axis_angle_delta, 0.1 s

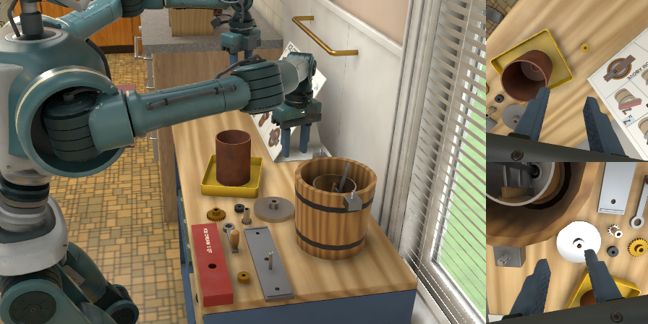R 570 -67 203, -1 0 -100, -100 -4 0, 40. L 590 264 292, 1 0 -100, 96 29 1, 40. Base. Camera -75 -1070 786, 40 79 -46, 89 -45 1

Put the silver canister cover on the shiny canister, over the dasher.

right position: -0.9 2.4 -3.0; rotation: 0.00 0.00 -1.00 7.0
left rotation: -0.31 0.93 0.20 0.2
base: 0.0 0.0 0.0
